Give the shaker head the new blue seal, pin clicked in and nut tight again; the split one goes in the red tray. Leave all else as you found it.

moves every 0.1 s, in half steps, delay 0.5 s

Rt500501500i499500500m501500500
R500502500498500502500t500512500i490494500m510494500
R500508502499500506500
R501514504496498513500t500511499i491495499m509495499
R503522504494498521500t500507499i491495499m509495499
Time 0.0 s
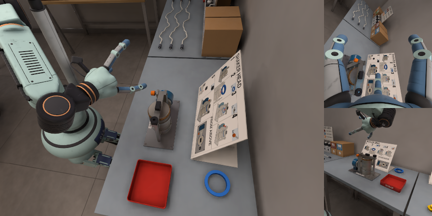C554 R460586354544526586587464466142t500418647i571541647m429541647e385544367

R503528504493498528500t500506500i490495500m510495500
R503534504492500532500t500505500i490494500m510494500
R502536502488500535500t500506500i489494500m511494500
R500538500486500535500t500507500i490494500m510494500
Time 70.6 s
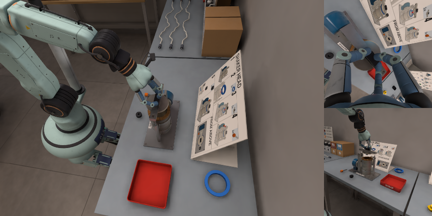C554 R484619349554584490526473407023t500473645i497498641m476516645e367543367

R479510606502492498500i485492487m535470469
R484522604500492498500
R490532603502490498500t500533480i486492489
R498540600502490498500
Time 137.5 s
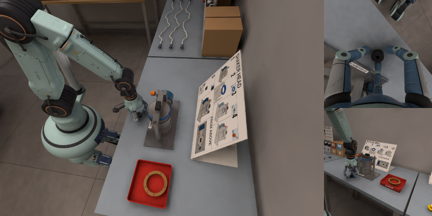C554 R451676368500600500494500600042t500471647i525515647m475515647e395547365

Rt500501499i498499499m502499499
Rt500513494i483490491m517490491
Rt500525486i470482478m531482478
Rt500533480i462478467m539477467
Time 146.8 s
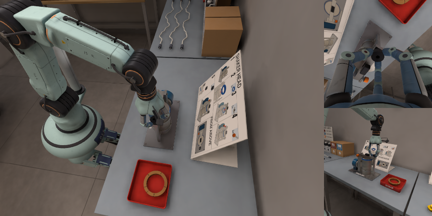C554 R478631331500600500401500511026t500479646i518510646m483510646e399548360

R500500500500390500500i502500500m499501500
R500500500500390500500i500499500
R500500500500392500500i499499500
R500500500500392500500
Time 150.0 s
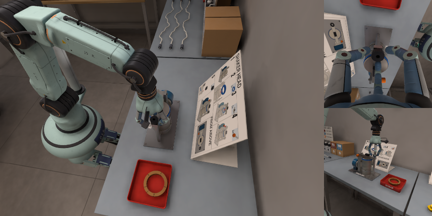C554 R478631331500600500417500556042t500471646i525514646m475515646e399548360

Rt500504500i496498500m504498500
Ri496498500m504498500
Rt500504500i496498500m504498500
Rt500499500i499500500m504498500
Rt500501500i498499499m501499500
R500500500t500513495i483490491m515491492
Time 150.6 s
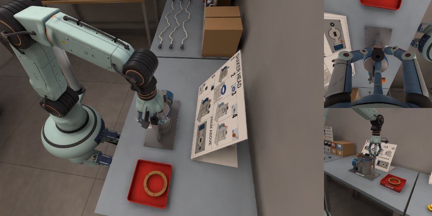C554 R478631331500600500417500556034t500475646i522512647m478513646e399548360

Rt500523488i472483481m526484482
R500500500500508500500t500524487i471483480m528484480
R500498500500546500500t500522488i472483481m527485481
R500498500500586500500
R500498500500604500500t500523487i470483479m528483480
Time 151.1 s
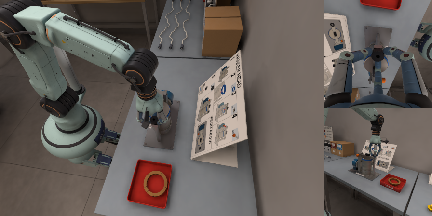C554 R478631331500600500417500556027t500478646i519511647m482510646e399548360

R500498500500610500500t500526485i467481475m531481476
R500498500500610500500t500529482i464480471m533479472
R498498500500608500500t500530481i462479469m535478470
R498498500500608500500
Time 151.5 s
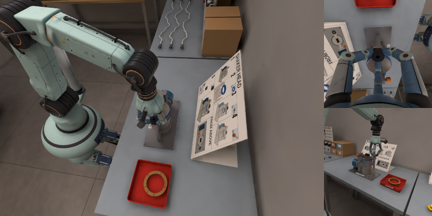C554 R478631331500600500440500580025t500479646i518510646m484511645e399548360

R498498500500608500500t500530482
R498498500500608500500
R498498502500610500500
R498498502500610500500
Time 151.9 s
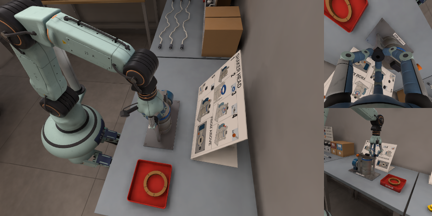C554 R478631331500600500509500600024t500479645i518510646m484510645e399548360

R498498502500608500500
R498498502500610500500
R498498502500608500500
R498498502500608498500
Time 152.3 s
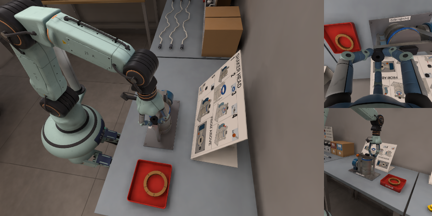C554 R478631331500600500586500552024t500480645i517510646m483510645e399548360

R500498502500608498500
R500498502502610500500
R500498502502608500500
R500498502500610500500
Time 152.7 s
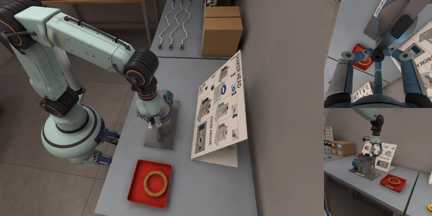C554 R478631331499600500596500472024t500480645i517510646m483510645e400548360

R500498502500608500500
R500498502500608500500
R500498502500610500500
R500498502500610500500
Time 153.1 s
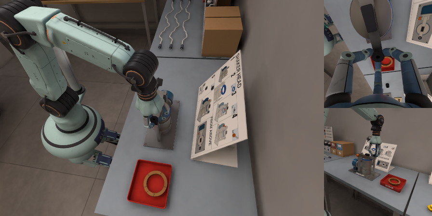C554 R478631331500600500545500411024t500480645i517510646m483510645e400548360

R500498502500612498500
R500498502500610498500
R500498502500610500500
R500498502500608500500
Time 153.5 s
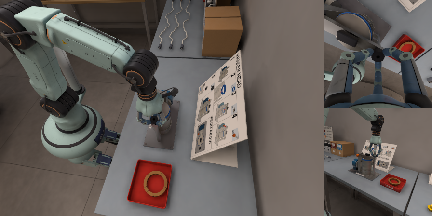C554 R478631331500600500466500406024t500480645i517510646m483510645e400548360

R500498500500600500500
R500498500500562500500
R500498500500524500500
R500498500500504500500t500528484i465480473m533480474
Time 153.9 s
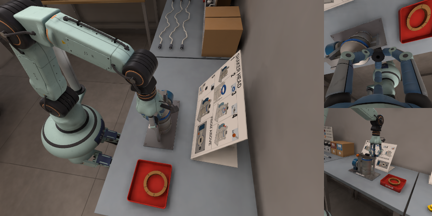C554 R478631331500600500407500463024t500480645i518510646m484510645e399548360

Rt500522488i471483480m527483481
Rt500521489i472484481m526483482
hold
hold
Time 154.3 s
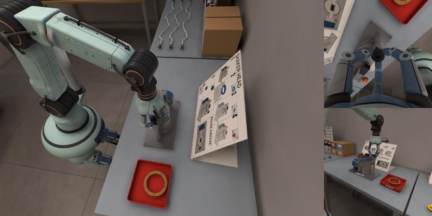C554 R478631331500600500401500511024t500480645i518510646m484510645e399548360

R500496500
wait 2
Rt500511495i485491492m514491492
R500498500500498500500t500499500i499500500m501500500
Rt500498500i502501500m498501500
R500498500500490500500t500496500i503502500m497502500
R500498500500452500500t500495500i505503500m495503500
R500500500500412500500t500494500i505503500m494503500
R500500500500394500500t500497500
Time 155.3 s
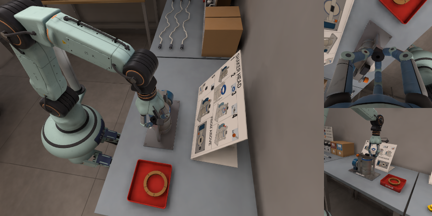C554 R478631331500600500401500511025t500479646i518510646m483510646e399548360

R500500500500394500500
R500500500500392500500t500500501
R500500500500390500500
R500500500500390500500
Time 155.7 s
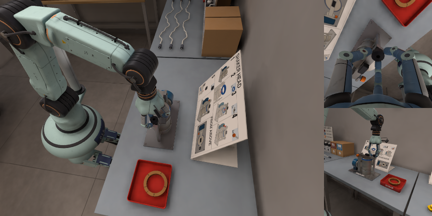C554 R478631331500600500400500494033t500475646i521512646m480512646e399548360

R500500500500390500500
R500500500500392500500
R500500500500392500500
R500500500500392500500
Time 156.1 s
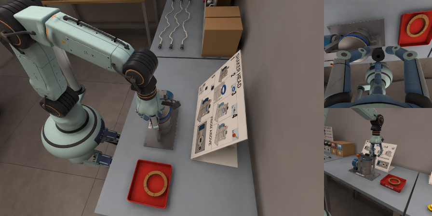C554 R478631331500600500443500418042t500471646i525514647m475515646e399548360

R500500500500390500500
R500500500498390500500
R500500500498392500500
R500500500500392502500
